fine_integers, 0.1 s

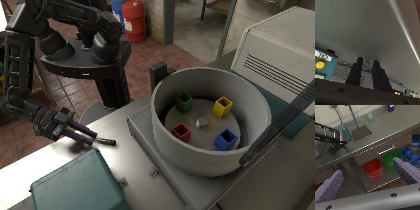R 346 -268 1078, 72 57 -40, 57 -81 -12, 110. L 556 265 901, 6 85 -52, -99 0 -12, 21. Camera 838 570 1445, -65 -13 -75, -16 99 -3
34643,-26822,107790,-22343,-6128,-14000,11000,55553,26460,90082,-16268,15157,7885,2146

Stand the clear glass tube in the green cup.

34649,-26828,107784,-22344,-6137,-14012,11000,55581,26401,90769,-16320,15093,7855,1553
